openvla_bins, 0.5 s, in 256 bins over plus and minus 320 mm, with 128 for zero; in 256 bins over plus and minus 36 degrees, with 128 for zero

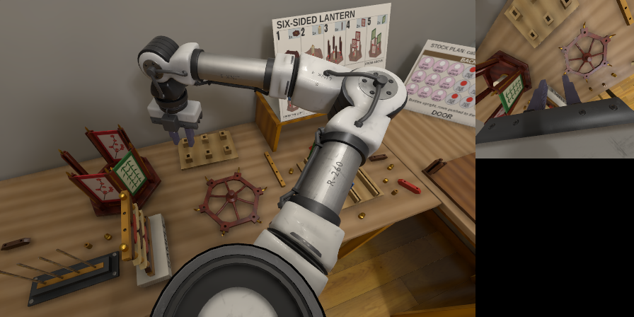R -144 -48 591, -1 61 79, 98 15 -11, 30. Base. Head 0 52. Camera 680, 0 -62 -79

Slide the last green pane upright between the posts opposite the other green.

183 123 134 128 107 101 70 128 128 128 128 128
